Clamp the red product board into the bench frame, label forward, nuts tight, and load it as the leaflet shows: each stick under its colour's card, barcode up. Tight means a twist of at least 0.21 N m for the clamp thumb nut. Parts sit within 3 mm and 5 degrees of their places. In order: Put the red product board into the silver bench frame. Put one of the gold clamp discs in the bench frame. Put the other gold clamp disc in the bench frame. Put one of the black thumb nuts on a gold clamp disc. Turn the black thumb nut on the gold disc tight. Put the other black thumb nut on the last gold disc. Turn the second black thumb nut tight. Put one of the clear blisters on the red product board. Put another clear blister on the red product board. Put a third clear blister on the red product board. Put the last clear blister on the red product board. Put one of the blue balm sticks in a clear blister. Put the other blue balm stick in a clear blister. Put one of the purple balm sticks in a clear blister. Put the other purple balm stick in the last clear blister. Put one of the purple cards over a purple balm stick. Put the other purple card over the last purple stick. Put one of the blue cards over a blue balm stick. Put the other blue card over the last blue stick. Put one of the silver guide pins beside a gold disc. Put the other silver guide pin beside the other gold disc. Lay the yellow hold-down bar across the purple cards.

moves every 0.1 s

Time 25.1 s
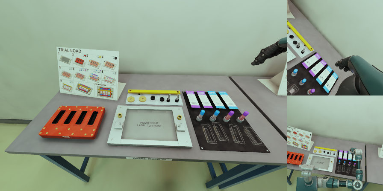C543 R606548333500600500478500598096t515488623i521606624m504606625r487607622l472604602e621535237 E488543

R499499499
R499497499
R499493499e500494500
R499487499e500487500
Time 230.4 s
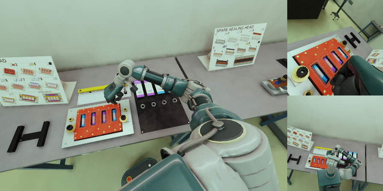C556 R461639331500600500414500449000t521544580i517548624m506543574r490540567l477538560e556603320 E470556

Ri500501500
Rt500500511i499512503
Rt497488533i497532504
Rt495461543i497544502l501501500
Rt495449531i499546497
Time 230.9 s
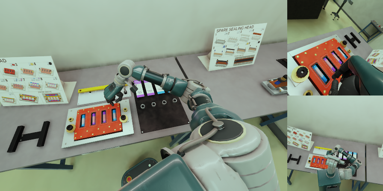C556 R461639331500600500414500449010t518533613i515573629m506543574r490540567l478538560e556603320 E470556

Rt497457511i500533495
Rt499477498
hold
Rt500496499
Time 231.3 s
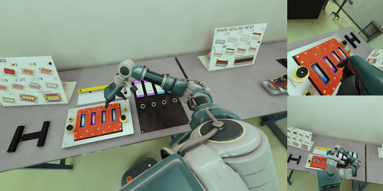C556 R461639331500600500414500449070t515489623i515605624m506543574r490540567l478539560e556603320 E470556

hold
hold
R508500510500503500500t500508501i500496501
R516500523500505500500t500512502i500491502
R524501534500507501500t500511501i500489501
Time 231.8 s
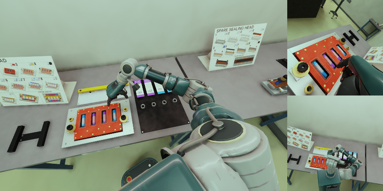C556 R465639336500600500412500453062t515495624i515601625m506543574r490540567l478539560e558601320 E470556

R527501539500508501500t500509499i500487497
R529502542500508500500t500510492i500489492
R529503542500508500500t499511486i500490487
R528504542500508501500t499505492i500496492
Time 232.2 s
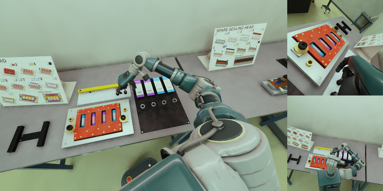C556 R477640354499600499407499464039t515509618i515584617m506543574r490540567l478539560e564598320 E470556

R528506542500508501500t500503494i500497494
R528510541500508500500t500503497i500497498r500500499l501500499
R526515537501508500500t500507497i500494499m500500498r500501498l501500498
R519521525501506500500t500501498i500500499m501500500r500501500l501500500
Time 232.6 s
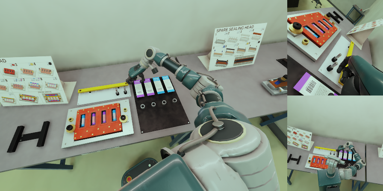C556 R489644373497600499403497475032t515514611i515579612m506543574r490540566l479539559e565597320 E470556

R510524513r500500501
R503516505501501500500t500497499m500500501r500500501l500500501
hold
R500499498
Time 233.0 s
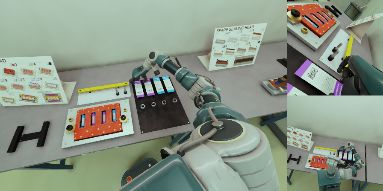C556 R491651377497600499403497478034t515513610i515581611m506543574r490540566l479539560e563598320 E470556

hold
hold
hold
R498507497
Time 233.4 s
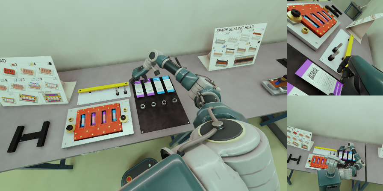C556 R491651377497600500403497478034t515513610i515581611m506543574r490540566l479539560e563598320 E470556

R498514496
R498517496
R499515497
R499513497
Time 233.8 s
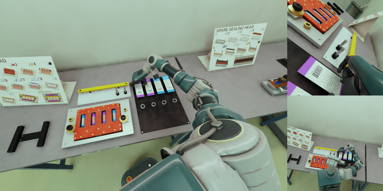C556 R491659376497600500403497478034t515513610i515581611m506543574r490540566l479539560e562601319 E470556

R499510497
R500505498
hold
hold
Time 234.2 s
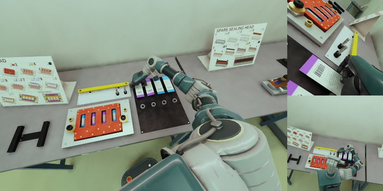C556 R491661376497600500403497478034t515513610i515581611m506543574r490540566l479539560e561602318 E470556

Rt501503497i501497496
Rt502508497i502492497
Rt501507499i500499500
Rt500502500i500498500m500500498r500500498l500500498
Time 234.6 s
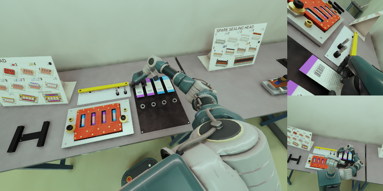C556 R491661376497600500403497478027t516518608i516577609m506543574r490540566l479539560e561602318 E470556

Ri500498499m500500497r500500497
Rm500500497r500500497l500500497
Rt500502498i501497498m500500497r500500497
Rt500504498i500496498m500500497r500500497l501501498
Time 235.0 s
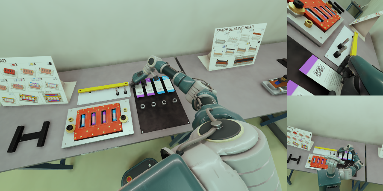C556 R491661376497600500403497478027t516518607i516576607m506543570r490540562l479539557e561602318 E470556

Rm500500497r500500497l501501498
Ri500496500m500500497r500501498l500501498
R499499498m500501498l500500498
R499497498r499501499l500500499
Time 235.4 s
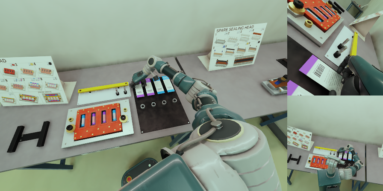C556 R491661376497600500403497478026t516519606i516576608m506544567r490541560l479540554e561602318 E470556

R499495499
R500494499
hold
hold
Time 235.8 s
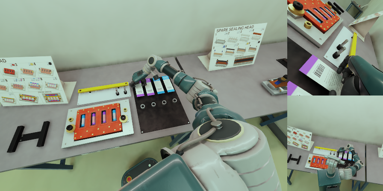C556 R491659376497600500403497478026t516519607i516576608m506544567r490541559l478540554e561601319 E470556

hold
R499498499
R499496499
R500494498
R499491498
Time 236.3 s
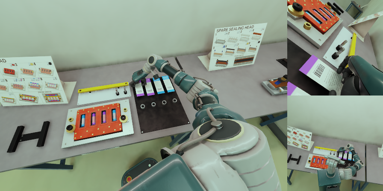C556 R491657376497600500403497478026t516519607i516576608m506544567r490541559l478540554e562601319 E470556

R495484494
R490477489e506492503
R480477479
R469482469501499500500
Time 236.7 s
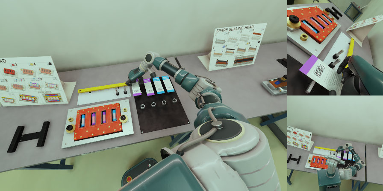C556 R484649369497600500403497478026t516519607i516576608m506544567r490541559l478540554e564599319 E470556

R463490463
R462495462
R461498462
R462499463501500501500
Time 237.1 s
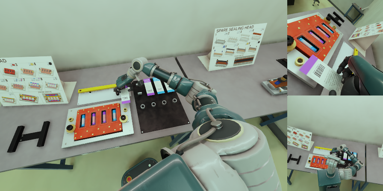C556 R468647354497600501403498477026t516519607i516576608m506544567r490541559l478540554e561602318 E470556

R462500463
R462501462501500500500
R462502462501500500500
R462502462501500501500
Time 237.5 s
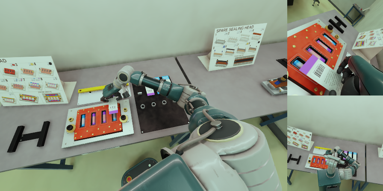C556 R451648338497600503403498477027t516519607i516576608m506544567r490541559l478540554e553607317 E470556

R462503463
R463504463501499500500
R463504462502499500500
R463504463
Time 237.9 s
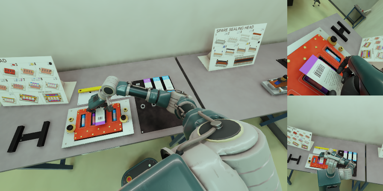C556 R435650322497600504403498476027t516519607i516576608m506544567r490541559l478540554e540613314 E470556

R469505469
R477505476501500501500
R488503486
R496501495
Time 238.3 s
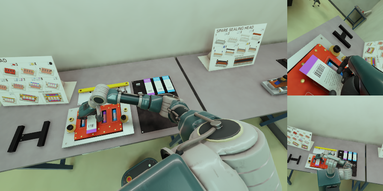C556 R427652314496600505403498476027t516519607i516576608m506544567r490541559l478540554e532616311 E470556

hold
hold
R500507500500500499500
R499513501
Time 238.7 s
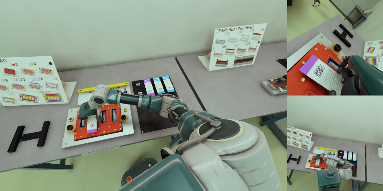C556 R427654315497600505403498476027t516519607i516576608m506544567r490541559l478540554e532616311 E470556

R499513500501500499500
R500509499t501502500i501497499
R500505499t500501500i500499500
Rt500499500i500501500
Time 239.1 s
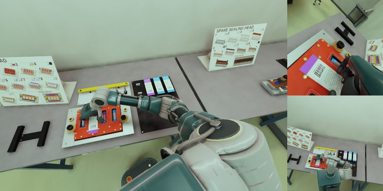C556 R427658315498600506403499476027t516518607i516576608m506544567r490541559l478540554e531617310 E470556

Rt499499500i500502500
Rt499498501i500503500
Rt499497502i499503501
Rt500496502i499503502
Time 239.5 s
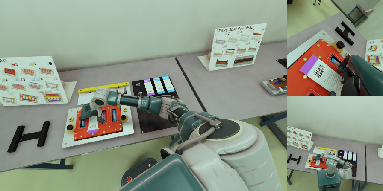C556 R427657315497600506403499476031t515516608i516579609m506544567r490541559l478540554e531617310 E470556

Rt500497502
hold
hold
hold
R500496498
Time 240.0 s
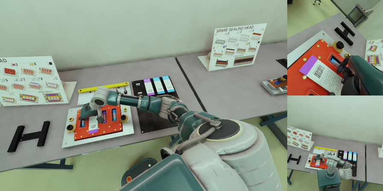C556 R427657315498600506403499476033t515514609i515580610m506544567r490541559l478540554e531617310 E470556

R502491500t499498502i499501502
R512489509t500499501i500501501m500500502r500500502l500500502
R525490519499500500500m500499505r500499504
R534492526i500499499m500500505r500499505l500500503
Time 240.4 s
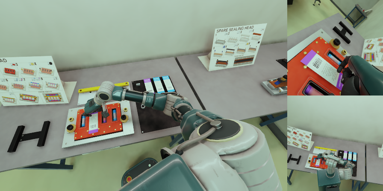C556 R434653321497600505403499476035t515513610i515581611m506543570r490540562l478540556e537615313 E470556

R538496530499501500500i500499500m500500505
R539498530l500500502
R540499530499500499500r500500502
R540499531
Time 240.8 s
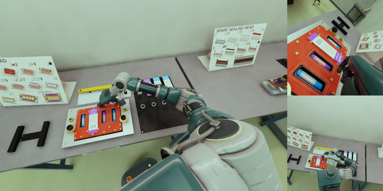C556 R452652335498600504403499477034t515513610i515580611m506544574r490540566l478540558e551610315 E470556

R540499531499500500500
R539499530l501499501
R539500531499501500500
R540500531
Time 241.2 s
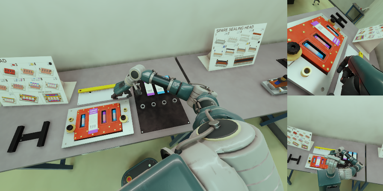C556 R469652349497600502403498478034t515513610i515580611m506544574r490540566l479539559e562605316 E470556

R540500531499500499500
R540500530l500500501
R539499530
R539499530499501500500
